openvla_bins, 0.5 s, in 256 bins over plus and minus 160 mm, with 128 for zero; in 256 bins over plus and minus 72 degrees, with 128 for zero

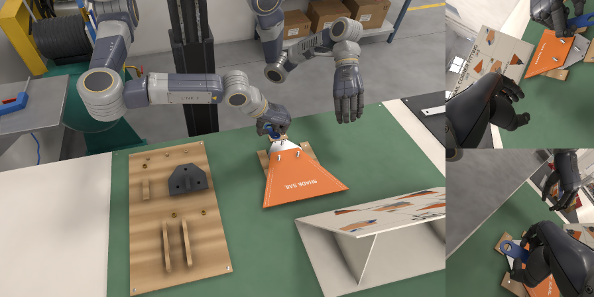R 152 -48 853, 8 65 76, 96 -26 13, 13, tips 17 27 107, 17 65 108, 6 45 63, -10 42 56, -22 41 51. L 355 -99 833, 28 80 54, 34 -61 72, 30, tips 15 -24 125, 21 -69 126, 4 -69 125, -12 -70 122, -27 -72 109. Base. Camera 699, -3 -62 -78

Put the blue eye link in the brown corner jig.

153 130 156 134 128 136 0 128 128 128 128 128 128 128 128 128 128 128 128 128 128 128 128 128 128 128 128 128 79 128 128 128 128 128 128 128 128 128 128 128 128 128 128 128 128 128 128
